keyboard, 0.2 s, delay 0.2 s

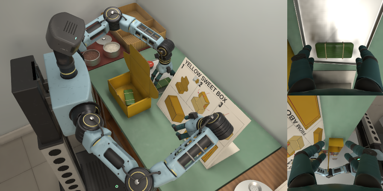R 154 852 576, -38 76 52, -81 0 -59, 50, tips 19 -33 131, 19 33 131, -19 33 131, -19 -33 131. L 107 1020 997, 0 100 0, 88 0 48, 112, tips 19 66 131, 19 -66 131, -19 -66 131, -19 66 132. Base. Camera 1065, 0 76 65, 100 0 0

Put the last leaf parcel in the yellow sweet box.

L> a1 f3
